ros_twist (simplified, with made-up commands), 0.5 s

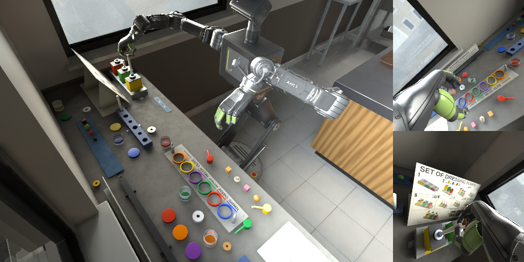R 510 -461 256, 2 -4 -100, 80 -60 4, 1, tips 18 34 106, 19 56 108, 6 45 63, -10 43 56, -22 42 51. L 425 329 347, -1 0 -100, -100 0 1, 58, tips 15 -11 124, 24 -83 125, 7 -83 125, -10 -40 66, -22 -39 60. Base. Camera 872 785 962, -38 -57 -73, -83 55 1

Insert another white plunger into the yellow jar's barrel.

right_twist: {linear: {x: -0.001, y: 0.002, z: -0.023}, angular: {x: 0.00, y: 0.00, z: 0.00}}
right_gripper: {position: 0.000}
right_thumb: {thumb_x: 0.000, thumb_y: 0.002, thumb_z: -0.002}
right_index: {index_x: 0.000, index_y: -0.002, index_z: -0.002}
right_middle: {middle_x: 0.000, middle_y: 0.000, middle_z: 0.000}
right_ring: {ring_x: 0.000, ring_y: 0.000, ring_z: 0.000}
right_little: {little_x: 0.000, little_y: 0.000, little_z: 0.000}
left_twist: {linear: {x: -0.001, y: 0.001, z: 0.000}, angular: {x: 0.00, y: 0.00, z: 0.00}}
left_gripper: {position: 0.058}
left_thumb: {thumb_x: 0.000, thumb_y: 0.000, thumb_z: 0.000}
left_index: {index_x: 0.000, index_y: 0.000, index_z: 0.000}
left_middle: {middle_x: 0.000, middle_y: 0.000, middle_z: 0.000}
left_ring: {ring_x: 0.000, ring_y: 0.000, ring_z: 0.000}
left_little: {little_x: 0.000, little_y: 0.000, little_z: 0.000}
cmd_vel: {linear: {x: 0.000, y: 0.000}, angular: {z: 0.000}}
